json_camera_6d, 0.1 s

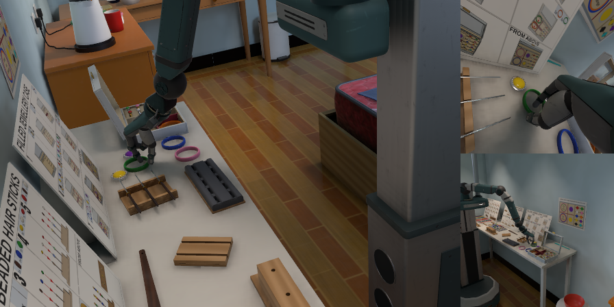R -218 13 1285, 13 87 47, -89 -11 45, 7, tips 15 31 124, 15 62 125, 6 43 74. Base. Camera 615, -14 -87 -47
{"arm": {"position": [-0.218, 0.013, 1.285], "rotation": [-0.444, 0.476, -0.759, -0.887, -0.112, 0.449], "gripper": 0.007, "thumb": [0.015, 0.031, 0.124], "index": [0.015, 0.062, 0.125], "middle": [0.006, 0.043, 0.074]}, "base": [0.000, 0.000, 0.000]}

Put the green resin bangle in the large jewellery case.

{"arm": {"position": [-0.216, 0.023, 1.290], "rotation": [-0.445, 0.478, -0.757, -0.886, -0.116, 0.448], "gripper": 0.007, "thumb": [0.015, 0.031, 0.124], "index": [0.015, 0.062, 0.125], "middle": [0.006, 0.044, 0.074]}, "base": [0.000, 0.000, 0.000]}
